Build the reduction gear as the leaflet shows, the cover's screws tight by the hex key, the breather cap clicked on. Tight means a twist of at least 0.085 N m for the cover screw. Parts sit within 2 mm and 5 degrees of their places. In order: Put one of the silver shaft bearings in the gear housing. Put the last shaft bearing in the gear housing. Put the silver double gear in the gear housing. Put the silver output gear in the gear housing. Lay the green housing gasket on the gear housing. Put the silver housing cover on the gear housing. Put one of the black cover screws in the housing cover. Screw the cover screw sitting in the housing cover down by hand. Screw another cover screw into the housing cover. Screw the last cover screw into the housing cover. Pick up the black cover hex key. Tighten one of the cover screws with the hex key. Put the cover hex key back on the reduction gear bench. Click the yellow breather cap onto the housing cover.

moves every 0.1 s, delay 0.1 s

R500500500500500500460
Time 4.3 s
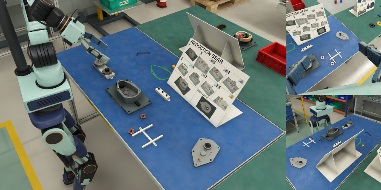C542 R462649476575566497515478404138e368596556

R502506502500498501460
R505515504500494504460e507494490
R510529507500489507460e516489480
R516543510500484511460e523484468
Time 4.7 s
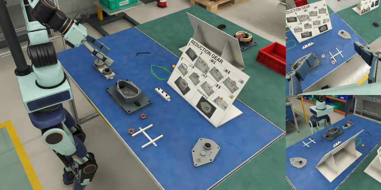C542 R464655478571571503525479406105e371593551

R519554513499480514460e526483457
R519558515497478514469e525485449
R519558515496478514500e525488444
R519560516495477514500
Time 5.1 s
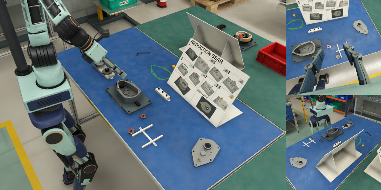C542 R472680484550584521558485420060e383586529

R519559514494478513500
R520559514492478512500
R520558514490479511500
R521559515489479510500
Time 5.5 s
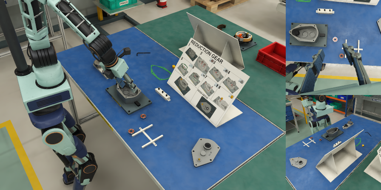C542 R481706490524594524583492445060e397589498

R522558514488479509500
R522559514487479508500
R521557513487480507500
R520556513487480505500e559531505
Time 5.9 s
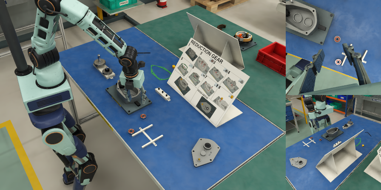C542 R490732496505599513597498475060e423601487

R516546510488484503500e547527511
R511531506491490501500e531518514
R507516503495494500500
hold
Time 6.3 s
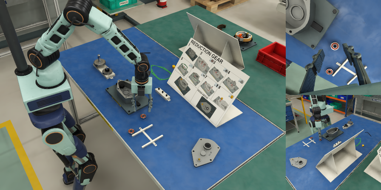C542 R496747500500600501600500494060e439610491

hold
hold
R500501500499500500486
R500504499
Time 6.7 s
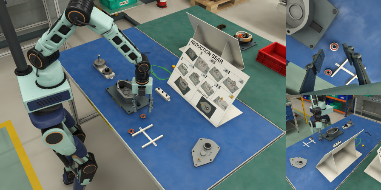C542 R496747500500600500600500494058e439610491

R501508499
R501512499
R502515499
R501516498
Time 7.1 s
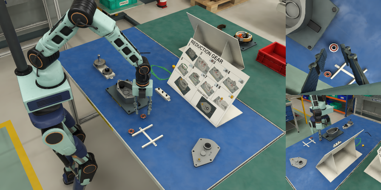C542 R496752499500600500600500494046e442613491

R500514498
R500509499
R500504500
hold
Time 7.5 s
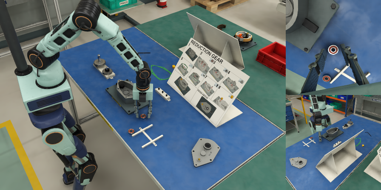C542 R496757499500600500600500494046e444616491

hold
R500500500500500500481
hold
hold
hold
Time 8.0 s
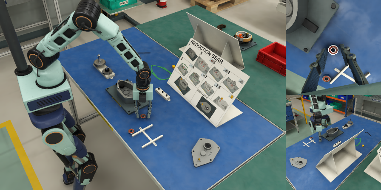C542 R496757499500600500600500494031e444616491

hold
hold
R500500500500500500494
hold
hold
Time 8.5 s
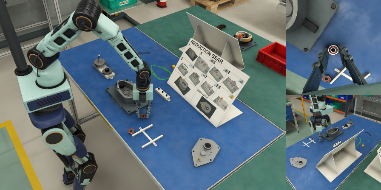C542 R496757499500600500600500494031e444616491

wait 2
R500497500
R500492501
R498481504
R495470508
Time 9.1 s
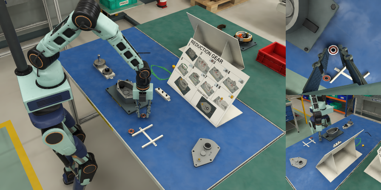C542 R496754499500600500600500494031e442613492

R490460517
R485458526500499500500e471473514
R480463537e472475518
R476473544500499501500e476480522
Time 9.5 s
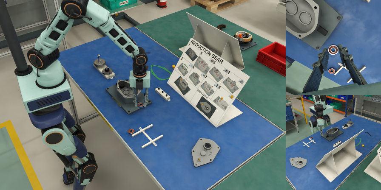C542 R491737508501600499600499494031e430601499

R473485550500498501500e482486524
R471495551e489491523
R472503550500499501500e495495521
R475508546
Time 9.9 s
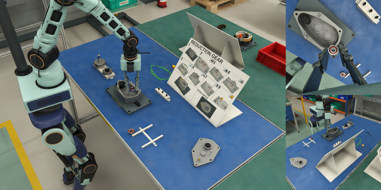C542 R479731530501600499600499496031e424596509

R481508535501499501500
R487506522
R494503510501499500500
hold
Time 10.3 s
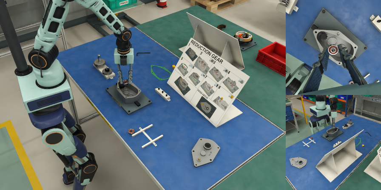C542 R471735544500600499600500498031e424596514

hold
hold
R500505499
R501510499
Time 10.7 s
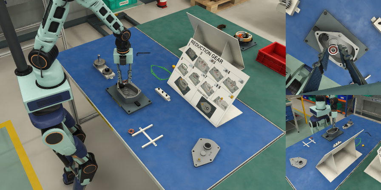C542 R472735544500600499600500498031e425597514

R501516499501500500500
R501521499
R500523499
R500522500
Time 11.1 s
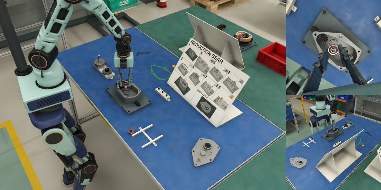C542 R472744543500600500600500498031e432601515

R500517500500500500500
R500510500
R500505499
hold
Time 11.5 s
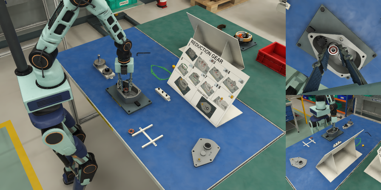C542 R472749543500600500600500498031e436603517

hold
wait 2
R500501501
R500503501
R500505500
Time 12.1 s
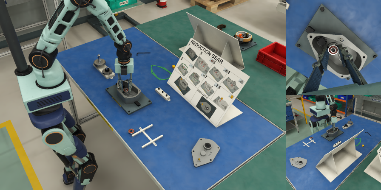C542 R472750543500600500600500498031e436604517

R500505500
R500504500
R500504501
R500500500
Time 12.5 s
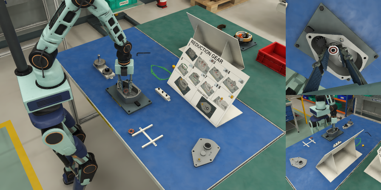C542 R472751543500600500600500498031e437604518

R500500501
hold
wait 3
R500500501500500500510
R500500501500500500505
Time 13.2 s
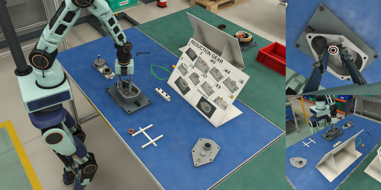C542 R472751543500600500600500498031e437604518

hold
hold
hold
hold
R500497500
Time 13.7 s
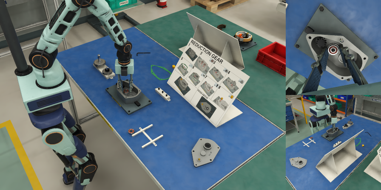C542 R472751543500600500600500498036e437604518

R499491500
R500482499
R500474497500500500524
R501471489500497500500
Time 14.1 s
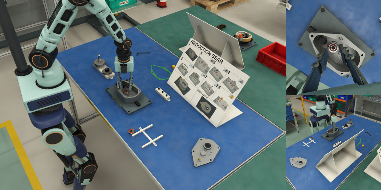C542 R472744543500600500600500498036e431600516

R503473478500494500500
R505480464500490500500
R506488453500487501500
R507494445500485501500e491499470
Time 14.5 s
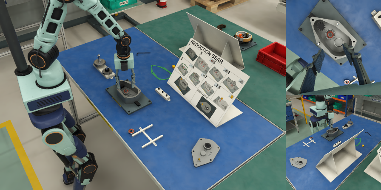C542 R474734525500600500599500515060e422596507

R507499443500485500500e495502469
R507505442500484500500e499505470
R507509442499484500500e502509470
R507513444499485500500
